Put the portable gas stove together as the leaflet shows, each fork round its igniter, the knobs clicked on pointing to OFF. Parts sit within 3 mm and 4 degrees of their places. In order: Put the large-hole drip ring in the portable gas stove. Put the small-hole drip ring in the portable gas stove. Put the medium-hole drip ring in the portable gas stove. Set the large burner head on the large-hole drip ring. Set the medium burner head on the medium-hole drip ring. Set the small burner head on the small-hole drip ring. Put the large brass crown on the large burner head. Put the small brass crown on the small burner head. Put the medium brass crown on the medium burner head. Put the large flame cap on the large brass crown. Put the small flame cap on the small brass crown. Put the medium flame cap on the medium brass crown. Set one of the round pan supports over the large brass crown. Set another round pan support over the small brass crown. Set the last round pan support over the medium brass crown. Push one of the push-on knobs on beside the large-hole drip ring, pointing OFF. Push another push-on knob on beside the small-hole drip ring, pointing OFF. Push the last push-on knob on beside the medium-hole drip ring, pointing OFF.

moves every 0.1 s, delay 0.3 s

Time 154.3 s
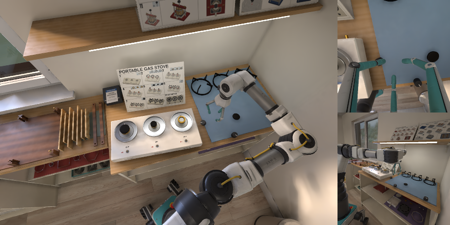C560 R576716372500600500591500458056t500466699i530517700m470517699e628652300 E461560

R562514509e504501488
R553512507e502501494
R540509505
R525505503
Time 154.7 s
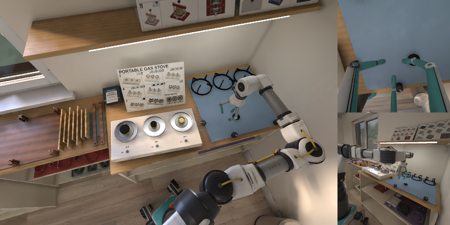C560 R598722375500600499591500458056t500466699i530517700m470517699e631653292 E461560

R512501501
hold
hold
hold
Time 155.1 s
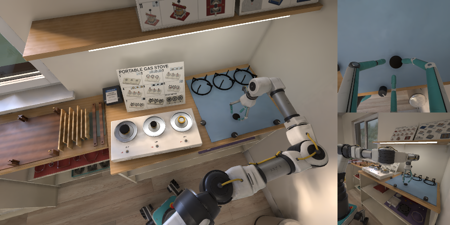C560 R613726377500600499591500458056t500466699i530517700m470517699e632653289 E461560

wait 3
R499498499
hold
hold
R499509500500500501500
R499519500
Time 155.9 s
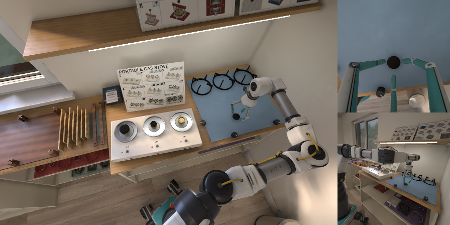C560 R615726378500600500591500458056t500466699i530517700m470517699e632653289 E461560

R499525500
R499522500
R499514499
hold
hold
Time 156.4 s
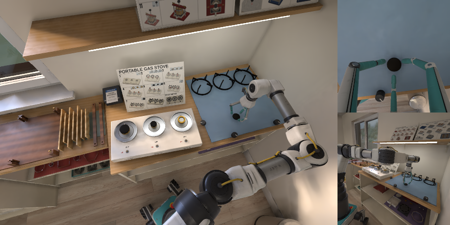C560 R614732378500600500591500458056t500466699i530517700m470517699e632653290 E461560

Rt500503500i497498500m502499500
Rt500508500i492496500m507496500
Rt500501500i497499500m502499500
Rt500506499i489494498m509495498
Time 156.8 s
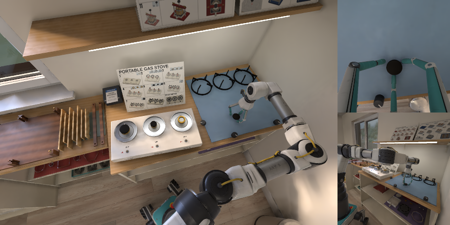C560 R614735379500600500591500458056t500466699i530517700m470517699e632653290 E461560

Rt500511497i483491495m516491495
Rt500516495i478488493m521488493
Rt500514496
hold
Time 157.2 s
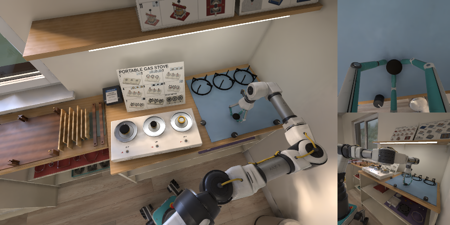C560 R614735379500600500591500458047t500470699i527515700m474515699e632653290 E461560

Rt500512497
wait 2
R499486498e499503503
R495475498e499502503
R481466495e499500503
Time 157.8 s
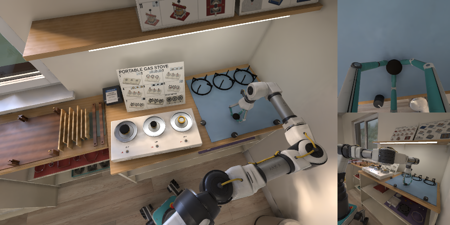C560 R614735378500600500591500458043t500473698i525514699m475514699e632653290 E461560

R464465492e499497504
R448470489e497497510
R439475487e496498513
R435480486e494500517
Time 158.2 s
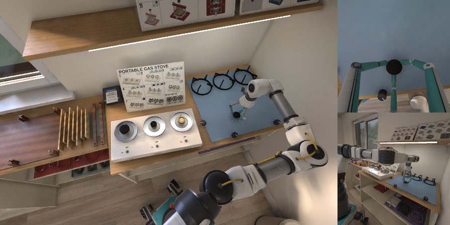C560 R611728377499600500591500458043t500473698i525514699m475514699e632653289 E461560

R435481486e492500521
R435481486e490500525
R435481486e489500527
R434481485e486499531
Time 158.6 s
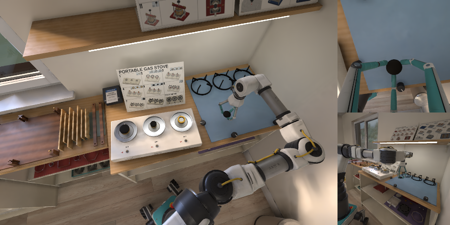C560 R593721375500600500591500458043t500473698i525514699m475514699e631653293 E461560

R434481485e484499533
R434482485e480500537
R434481486e478502539
R435481486
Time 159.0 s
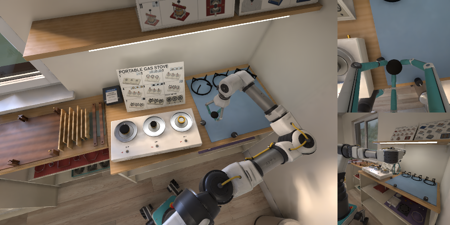C560 R568714370500600500591500458043t500473698i525514699m475514699e627653302 E461560

R435481486
R435482485
R436482486i479490494m521490494
R442484487
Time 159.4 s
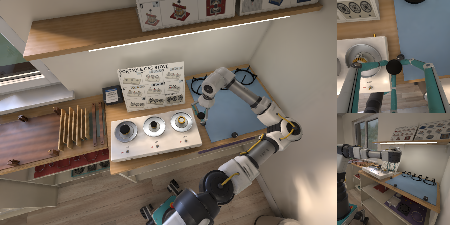C560 R549709366500600500591500458043t500473698i525514699m475514699e620653315 E461560

R452486489
R469491492
hold
hold
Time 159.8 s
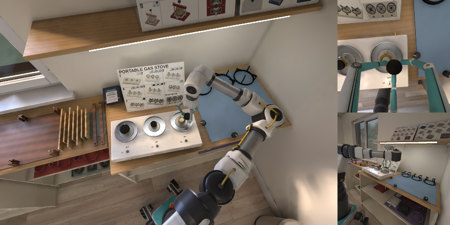C560 R525703362500600500591500458043t500473698i525515699m476515699e608652331 E461560

hold
hold
hold
hold
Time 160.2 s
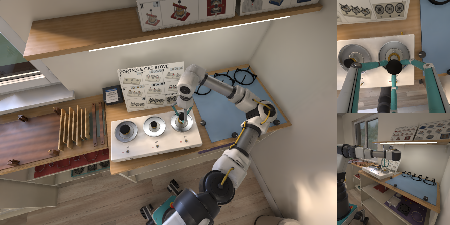C560 R520702361500600500591500458043t500473698i525515699m476515699e602652336 E461560

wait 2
R500508501
R500518504
R500525505
R499525504
R499521502
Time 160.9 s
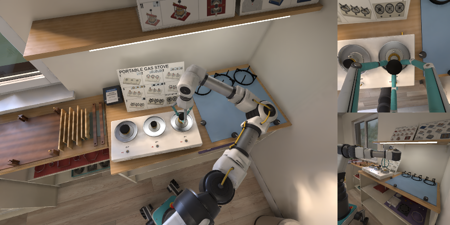C560 R520703361500600500591500458043t500473698i525515699m476515699e602652336 E461560

R499515500i478490493m521489493
R500508499
hold
hold
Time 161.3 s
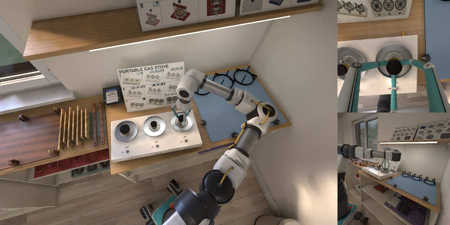C560 R520712363500600500591500458043t500473698i525515699m476515699e603653335 E461560

hold
Rt500506499i489495497m511495497
Rt500499500i500500501m500500501
Ri501500500m499500500
Rt500499500i501501500m499501500
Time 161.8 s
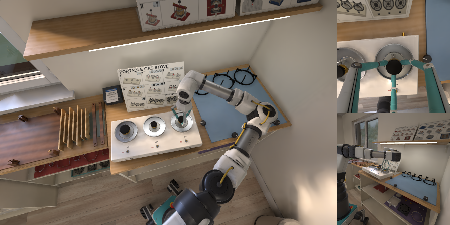C560 R520713363500600500591500458043t500473698i524515699m475514699e603654335 E461560

Rt500498500i501501500m499501500
Rt500498500i502501500m498501500
Rt500497500i502501500m498501500
Ri502501500m498501500
Rt500497501i502501500m498501500
hold
R500493498t500498501
R500483498
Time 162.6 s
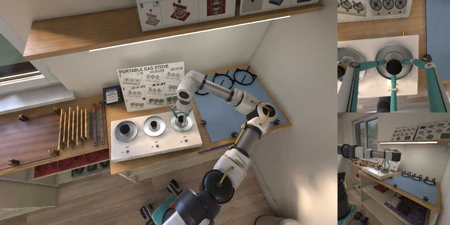C560 R520713363500600500591500458053t500467699i529517699m471517699e603654335 E461560

R506474503500499500500t500494500i505503500m495503500
R517470510500498500500t500489500i510505500m490506500
R532475519500498499500t500485500i514508500m486508500
R545486526500498499500t500483500i515508500m485509500
R552496530500498500500t500483500i515509500m485509500
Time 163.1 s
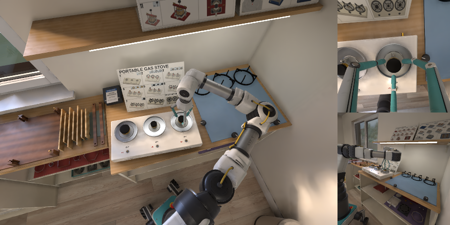C560 R520709363499600500591500459058t500464699i531518699m469518699e603653335 E461560

R555502532501497500500t500483500i515509500m485509500
R555504532t500484500i515509500m485508500
R554505532501497499500t500484500i515508500m485508500
R548506538t500484500i515508500m485508500
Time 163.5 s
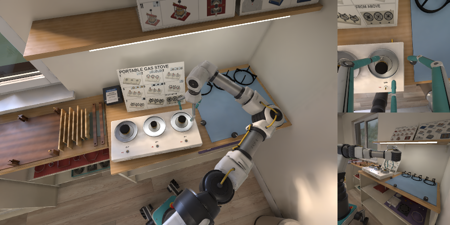C560 R533704372500600499592500461101t500443700i549528700m451528699e609652330 E461560

R537508546500498499500t500483500i515508500m486509500
R525509554500498500500
R515509559501497500500t500495500
R510509561m499500500
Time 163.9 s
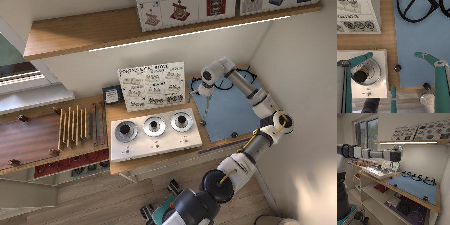C560 R552706384500600500593500464146t500421700i569539700m431539700e615652323 E461560

R507509562502497499500e465502534
R505509563e459500536
R504508563502497499500
R504508562
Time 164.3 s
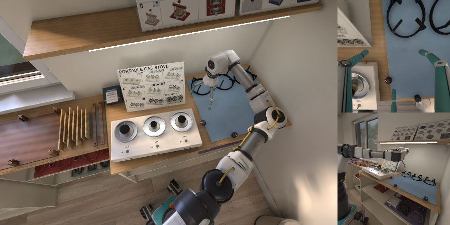C560 R559709403499600499594500466168t500409700i579545700m422545700e608653330 E461560

R504508561502498499500
R504508555502498499500
R503506546
R501504533
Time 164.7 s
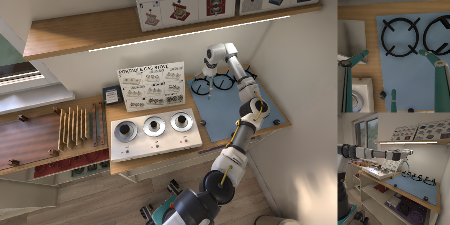C560 R561713422499600499595500469168t500409700i579545700m422545700e594653342 E461560

R500501518502499499500
hold
hold
hold
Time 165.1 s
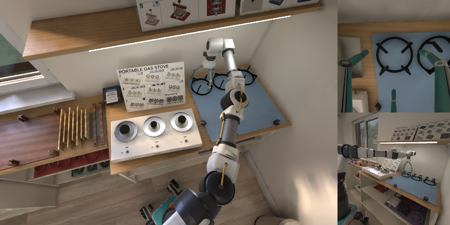C560 R563716442499600499596500471168t500409700i579545700m422545700e572651352 E461560

hold
R498511497500500500500
R498524497
R498538496
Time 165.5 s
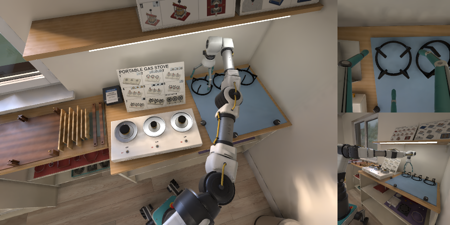C560 R564716444500600500596500472168t500409700i579545700m422545700e568650354 E461560

R499544496
R500539496
R499530496
R499516496
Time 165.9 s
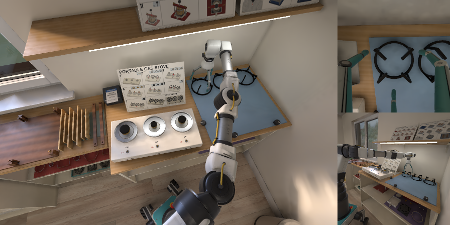C560 R563723445500600500596500472168t500409700i579545700m422545700e568653354 E461560

hold
R500500496
Rt500502500i498499500m502499500
Rt500508500i493496500m507496500
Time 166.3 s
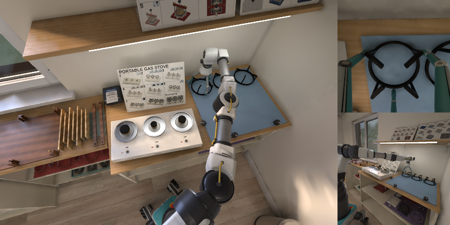C560 R563735444500600500596500472168t500409700i579545700m422545700e568659354 E461560

Rt500503500i498499500m502499500
Rt500509502i488494503m512493503
Rt500515504i479488505m523487505
Rt500521504i471483505m530483505
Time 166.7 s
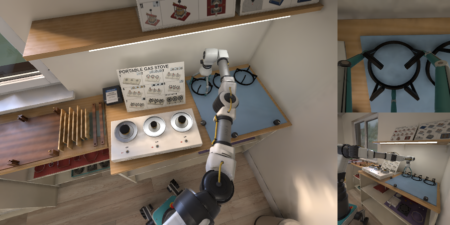C560 R563736445500600500596500472159t500414700i575543700m425543699e568659354 E461560

Rt500519503m530483504
hold
Ri473485503
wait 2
R499487495
R499476492
R498468482i473486503
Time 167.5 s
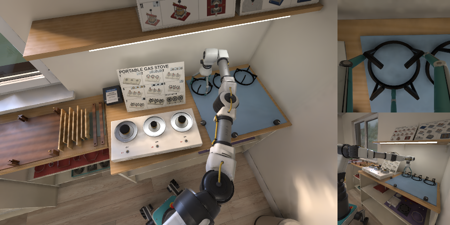C560 R563736445500600500596500471154t500418701i572541701m426542700e568659354 E461560

R496465470
R495468459500501500500
R494471448
R493474439i473487503
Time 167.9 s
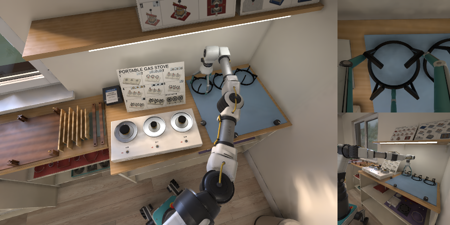C560 R563729442500600500596500472154t500418701i572541701m426542700e572657352 E461560

R493475433499501501500
R492476431499501501500
R491476431
R490476431
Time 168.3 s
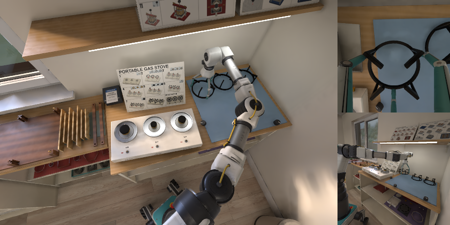C560 R560721425501600501596499471154t500418701i572541701m426542700e592655342 E461560

R488475433499501501500
R483475436
R471476444
R458479454498501500500
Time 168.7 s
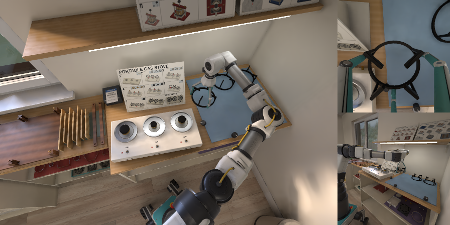C560 R557713402501600501595500470154t500418701i572541701m426542700e607653330 E461560

R445484465498501500500
R437489472
R434493475m531483504
R434495476i472487503e466501531
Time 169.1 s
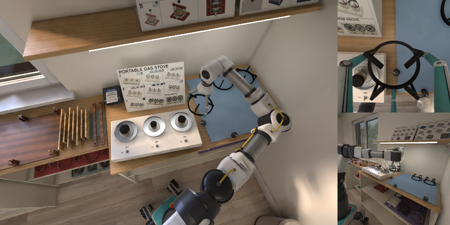C560 R547706385500600501595500469154t500418701i572541701m426542700e612652325 E461560

R434496476500501500500
R434496476
R434497476500501501500
R434497476
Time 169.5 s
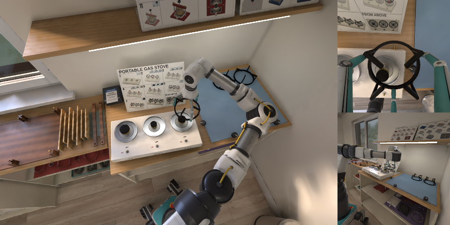C560 R525705377500600500595500468154t500418701i572541701m426542700e603653335 E461560

R434497476499501501500
R434497476e448499524
R434497476500501500500
R434497476
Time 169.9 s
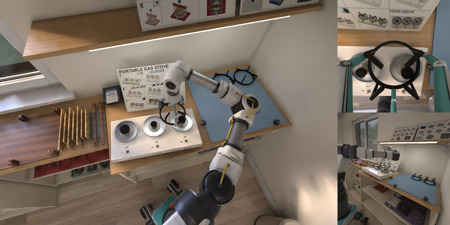C560 R502705369500600500594500467154t500418701i572541701m426542700e588653345 E461560

R434497476
R434497476500501501500
R434497476
R434497476
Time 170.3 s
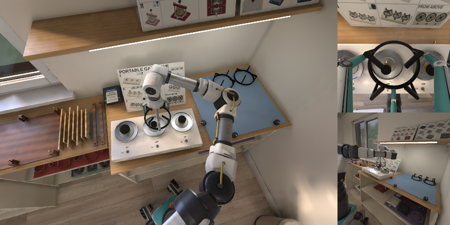C560 R480705362501600500594499466154t500418701i572541701m426542700e568653354 E461560

R434497476t499518502i472488503m531484504
R437497477
R443497479501501500500
R452497482
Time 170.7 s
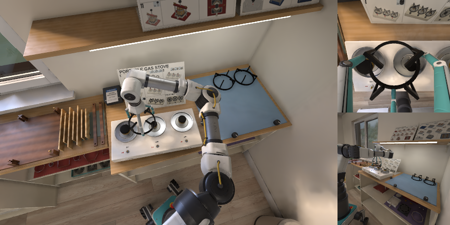C560 R458705355500600499594500465154t500418701i572541701m426542700e546653358 E461560

R465497486
R477497490
hold
R495497497500500501500
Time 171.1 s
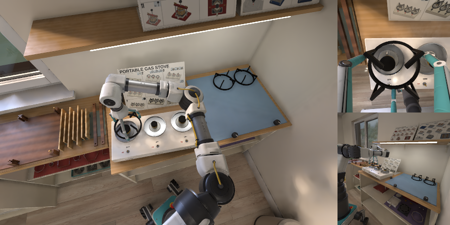C560 R439704349501600500593499465153t500419701i572542701m426543700e526652357 E461560

hold
hold
hold
R501506500
